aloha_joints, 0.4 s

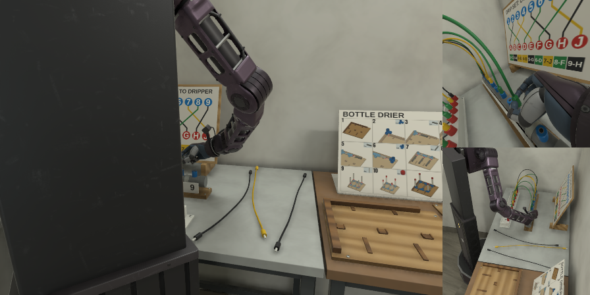R joints -20 39 -3 69 -42 44 132, 331 -293 116, 18 84 -51, 98 -21 0, 2, tips 15 28 90, 15 48 92, 5 37 53, -8 35 48, -18 34 43. Torso joints 895. Base. Camera -544 36 420, 84 -47 -27, -50 -87 -1
[-0.341, 0.688, -0.046, 1.210, -0.740, 0.774, 2.306, 0.03, 0.015, 0.028, 0.090, 0.015, 0.048, 0.092, 0.005, 0.037, 0.053, -0.008, 0.035, 0.048, -0.018, 0.034, 0.043, 0.895, 0.000, 0.000, 0.000]

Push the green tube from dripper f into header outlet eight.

[-0.251, 0.626, -0.037, 1.013, -0.690, 0.948, 2.219, 0.00, 0.016, 0.040, 0.083, 0.019, 0.035, 0.083, 0.005, 0.037, 0.053, -0.008, 0.035, 0.047, -0.018, 0.034, 0.043, 0.895, 0.000, 0.000, 0.000]
